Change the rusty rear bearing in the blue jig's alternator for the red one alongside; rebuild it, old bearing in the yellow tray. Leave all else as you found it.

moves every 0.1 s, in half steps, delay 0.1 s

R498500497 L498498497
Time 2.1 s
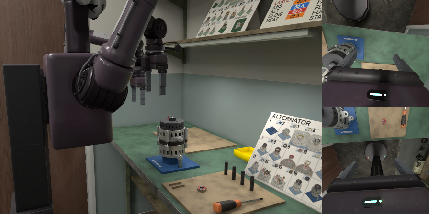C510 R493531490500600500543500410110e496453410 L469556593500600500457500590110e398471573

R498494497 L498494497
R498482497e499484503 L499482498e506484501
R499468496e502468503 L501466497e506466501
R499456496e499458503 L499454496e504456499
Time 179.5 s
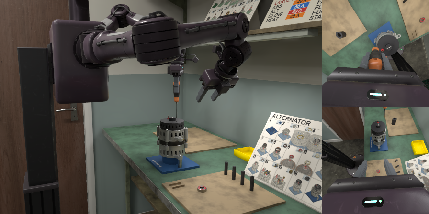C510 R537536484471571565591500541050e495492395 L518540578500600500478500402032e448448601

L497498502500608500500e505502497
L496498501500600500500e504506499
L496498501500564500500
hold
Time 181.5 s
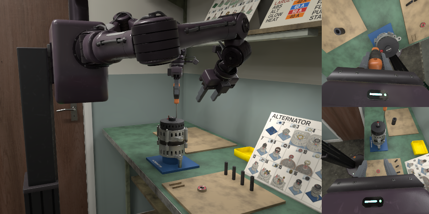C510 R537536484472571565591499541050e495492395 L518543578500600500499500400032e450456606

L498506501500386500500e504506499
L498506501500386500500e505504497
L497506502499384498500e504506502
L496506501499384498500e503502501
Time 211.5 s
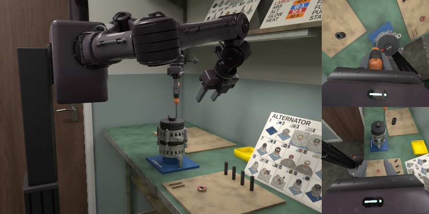C510 R537536484472571565591500541050e495492395 L518542578500600500487500401032e450456606

L496506501500384500500e505502497
L496506501500384500500e503500498
L496506501500386500500e504498495
L496506501500386500500
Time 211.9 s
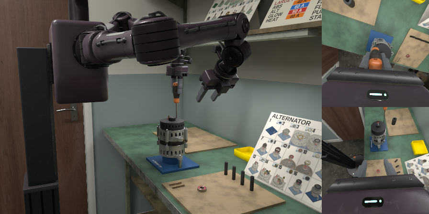C510 R537536484472571565591499541050e495492395 L518542578500600500568500426032e450455606

L496506501500384500500e504504499
L497506502500384500500e503502498
L497506502500386500500e505502497
L497506502500384500500e506508501
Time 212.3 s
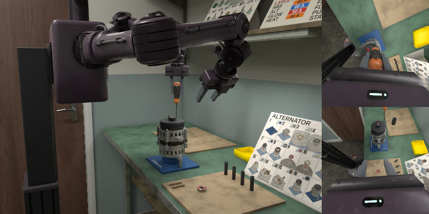C510 R537536484472571565591499541050e495492395 L518542578500600500600500493032e450455606

L497506502500384500500e504504499
L497506502500386500500e504500495
L496506501500386500500e505502497
L496506501500384500500e504504499
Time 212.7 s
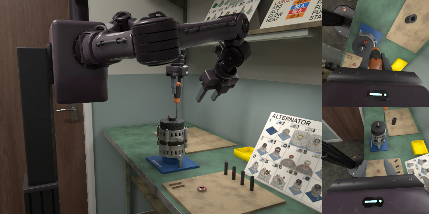C510 R537536484472571565591500541050e495492395 L518542578500600500570500571032e450455606

L494506502500384500500e504504499
L495506503500386500500
L497506502500394500500e508514504
L497506502500432500500
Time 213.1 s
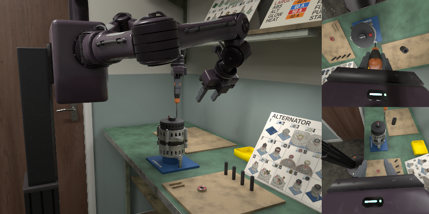C510 R537536484472571565591499541050e495492395 L518542578500600500481500598032e450456606

L496506501500474500500
hold
hold
L496496501500506500500
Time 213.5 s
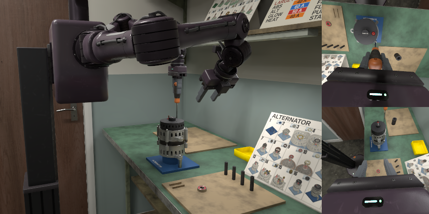C510 R537536484472571565591499541050e495492395 L518542578500600500461500592032e450457607

R495500503500500500478 L496488501500514500500
R490504514496504501500 L497484502500526500500e499484488
R483510524490508500500 L496484501500540500500e500482486
R475518537484510501500 L493486500500558500500e500484486
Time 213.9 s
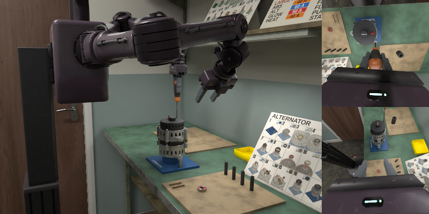C510 R536537486472572564592501539047e495492395 L518540578500600500476500597032e449455606

R470524552480514502500 L494484502500568500500e498484487
R462532568472520502500 L497480502500546500500e500484486
R457538578468524503500 L498472504
R454540581468524503500 L494462509501506497500
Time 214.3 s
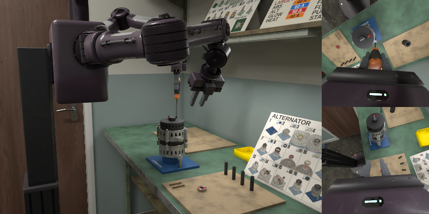C510 R529543498478582553596509526028e500492399 L518536578500600500513500599032e448451604

R454540581470526502500 L491452516504512495500
R454538581470526499500e569486596 L485448527508524490500
R453538579470526499500e565464611 L479448544513536486500
R451538580469528497500e558452630 L470456562519548482500
